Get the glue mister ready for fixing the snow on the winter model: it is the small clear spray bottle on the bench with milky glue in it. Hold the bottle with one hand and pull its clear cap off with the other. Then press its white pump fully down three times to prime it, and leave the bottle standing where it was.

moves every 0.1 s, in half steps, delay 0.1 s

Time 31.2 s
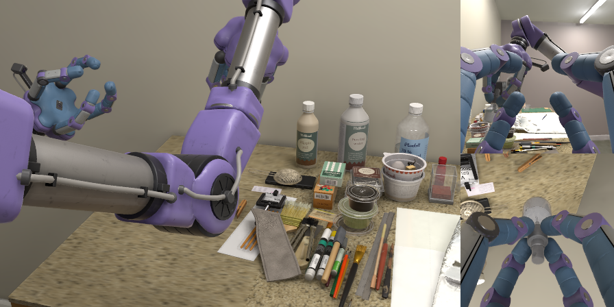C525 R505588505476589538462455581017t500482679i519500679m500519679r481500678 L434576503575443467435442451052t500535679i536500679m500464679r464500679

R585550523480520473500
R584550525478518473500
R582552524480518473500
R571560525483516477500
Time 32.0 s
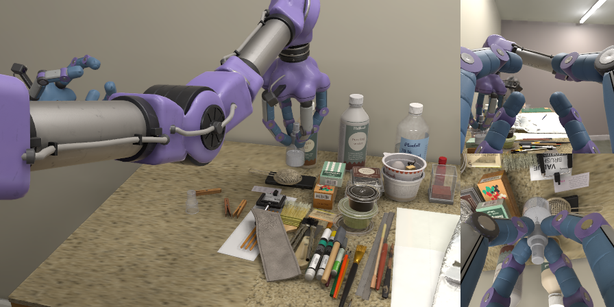C525 R535614513507599516472487595017t500482679i519500679m500519679r481500678 L434576503575443467435442451052t500535679i536500679m500464679r464500679

R504562509
R501542507
R502528505
R501514503
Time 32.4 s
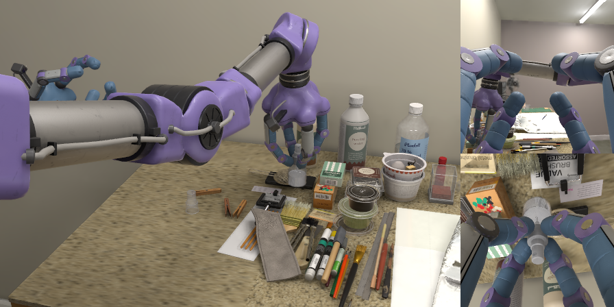C525 R537625514508598516472487595017t500482679i519500679m500519679r481500678 L434576503575443467435442451052t500535679i536500679m500464679r464500679

Ri477499486m501476486r519499489
hold
hold
R501510503
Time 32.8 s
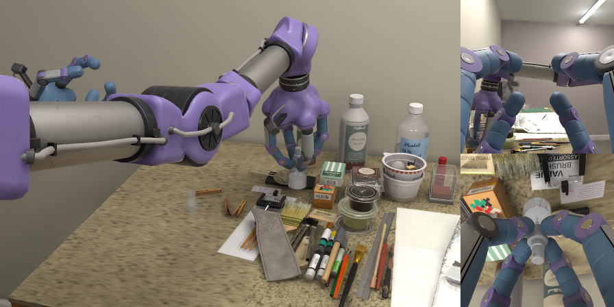C525 R537626514509598516472487595017t500482679i519500679m500519679r481500678 L434576503575443467435442451052t500535679i536500679m500464679r464500679

R502518501499500502500
R500522500
R500520500499500502500
R500516500
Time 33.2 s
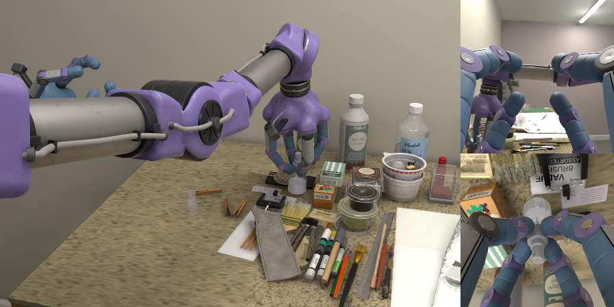C525 R537630514508598516472487595017t500482679i519500679m500519679r481500678 L434576503575443467435442451052t500535679i536500679m500464679r464500679

R502508501
R500504500
hold
hold
hold
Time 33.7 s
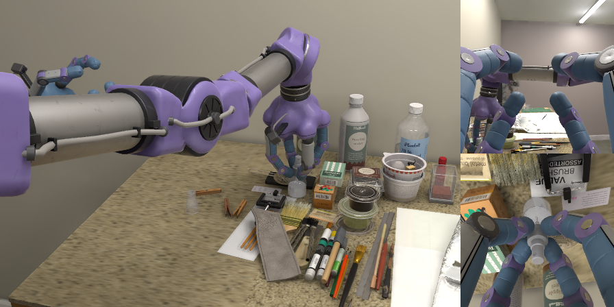C525 R537632515507599516472487595017t500482679i519500679m500519679r481500678 L434576503575443467435442451052t500535679i536500679m500464679r464500679

R500502500497500501500t500513493i482499489m501482490r514499492
Rt500504498i494500497m500494497r505500498
R500502500500500500500t500499500i501500500m500501500r499500500
Rt500497500i503500500m500503500r497500500
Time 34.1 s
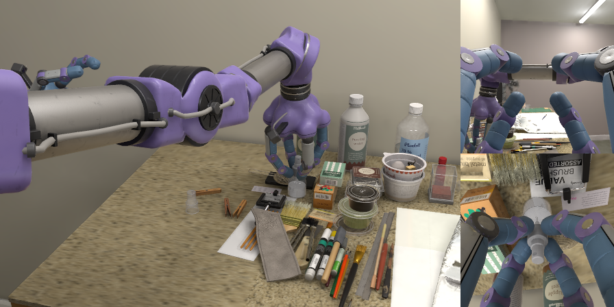C525 R537631515507599515472488595019t500481680i520500679m500520680r481500678 L434576503575443467435442451052t500535679i536500679m500464679r464500679

Rt500495500i504500500m500505500r495500500
Rt500490499i509500499m500509499r489500500
Rt500492499m500507499r492500500
Rt500497500i504500500m500504500r497500501
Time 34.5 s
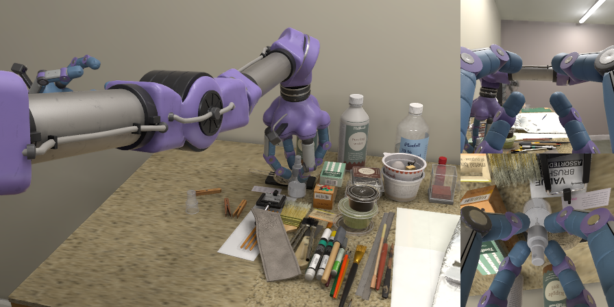C525 R537632515507599515472488595034t500473679i526500679m500526679r473500678 L434576503575443467435442451052t500535679i536500679m500464679r464500679

R500496500
R500488500t500501500
R500476500
R500456500
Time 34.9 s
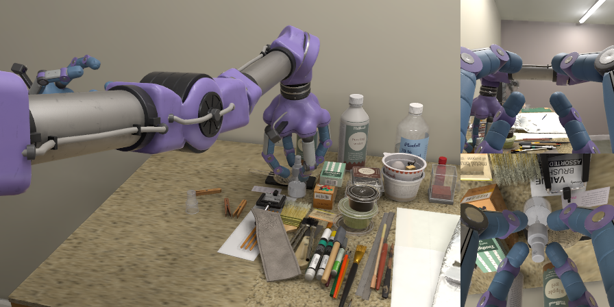C525 R537630515507599515472487595037t500472679i528500679m500529679r472500679 L434576503575443467435442451052t500535679i536500679m500464679r464500679

R499440497t500494500i506500500m500505500r494500500
R494440490503500499500t500490500i509500500m500509500r490500500
R490450481504500497500t500492500
R486460475505500496500i505500500
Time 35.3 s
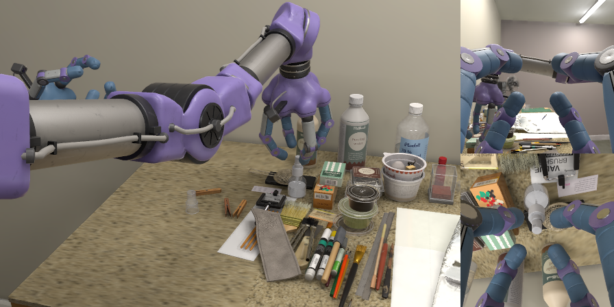C525 R536619513508598517472486595050t500464679i534500679m500535679r465500679 L434576503575443467435442451052t500535679i536500679m500464679r464500679

R485466469507500495500
R480476462510500494500
R477478458510500494500
R473476454513500493500
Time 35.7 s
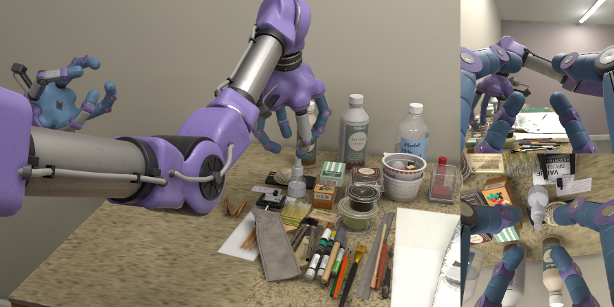C525 R532612507513596523472481594055t500462679i538500679m500538679r462500679 L434576503575443467435442451052t500535679i536500679m500464679r464500679

R471472448513500493500
R475478453512500495500
R480484469508500498500
R491494484503500499500
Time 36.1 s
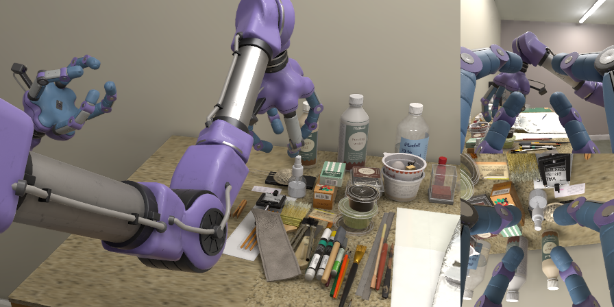C525 R527606497518593532471474592055t500462679i538500679m500538679r462500679 L434576503575443467435442451052t500535679i536500679m500464679r464500679

hold
R500502500
hold
hold
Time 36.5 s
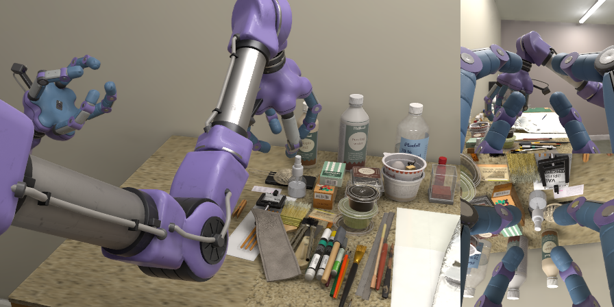C525 R526605496518593533471474592055t500462679i538500679m500538679r462500679 L434576503575443467435442451052t500535679i536500679m500464679r464500679

hold
hold
hold
hold
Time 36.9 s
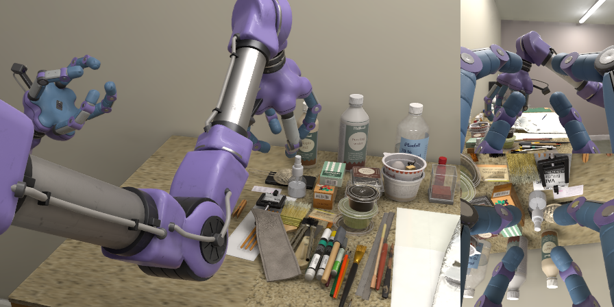C525 R526606496518593532471474592055t500462679i538500679m500538679r462500679 L434576503575443467435442451052t500535679i536500679m500464679r464500679

hold
hold
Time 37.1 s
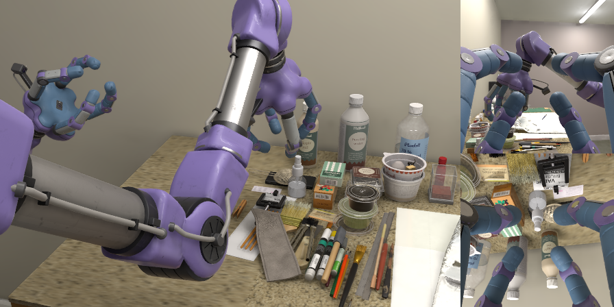C525 R526606496518593532471474592055t500462679i538500679m500538679r462500679 L434576503575443467435442451052t500535679i536500679m500464679r464500679

hold
hold
hold
hold
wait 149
done
